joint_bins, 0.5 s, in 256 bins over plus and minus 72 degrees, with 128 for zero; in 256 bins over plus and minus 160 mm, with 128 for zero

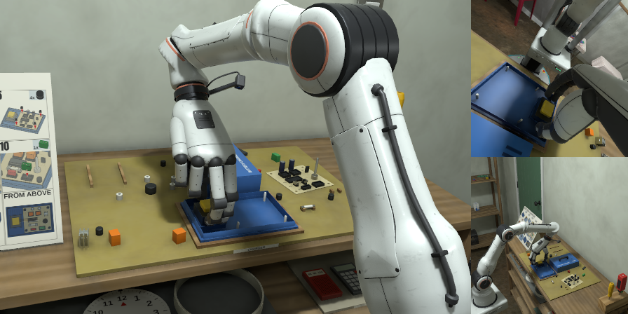R joints 1 30 78 -47 139 136, 539 -6 872, 1 1 -100, -98 17 0, 66, tips 21 23 176, 34 110 178, 9 110 178, -14 58 86, -31 55 77. Torso joints 346. Base. Camera -108 389 1310, 75 -52 -41, -53 -84 9

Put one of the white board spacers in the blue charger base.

128 127 126 124 134 124 123 128 128 128 128 128 128 128 128 128 128 128 131 128 128 132 128 128 128 128
